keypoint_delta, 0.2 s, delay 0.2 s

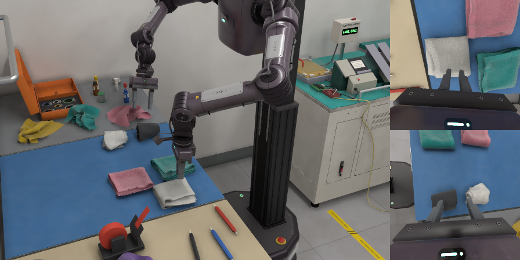R -225 819 1611, -8 91 -41, -88 -26 -40, 57. L -58 888 1226, -9 100 -4, -23 2 97, 19. Base. Camera 1744, 0 50 86, 100 1 0

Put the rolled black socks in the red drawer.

R500500500 L529487516481498499461493485
